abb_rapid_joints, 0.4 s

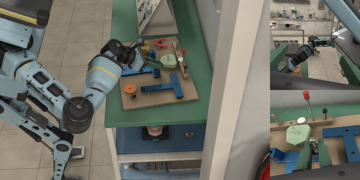R joints 89 44 -74 122 21 -71 -114, 573 -133 80, 81 20 -56, 24 -97 1, 14. L joints 87 38 -1 111 -47 82 -26, 370 194 448, -14 -99 -7, -97 15 -18, 110. Torso joints 408. Camera 514 -1193 990, -3 71 -70, 100 -3 -6
T_ROB_R: MoveAbsJ [88.8,43.8,-74.0,122.4,21.0,-70.7,-113.5], vmax, fine, tool0;
T_ROB_R: g_MoveTo 13.8;
T_ROB_L: MoveAbsJ [86.6,37.6,-1.3,111.2,-47.5,82.2,-25.7], vmax, fine, tool0;
T_ROB_L: g_MoveTo 110.0;
Set_torso [408.0];

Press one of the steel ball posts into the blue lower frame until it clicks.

T_ROB_R: MoveAbsJ [90.2,43.6,-73.6,122.5,24.0,-72.2,-114.4], vmax, fine, tool0;
T_ROB_R: g_MoveTo 0.0;
T_ROB_L: MoveAbsJ [86.8,37.6,-1.2,111.3,-47.4,82.2,-25.5], vmax, fine, tool0;
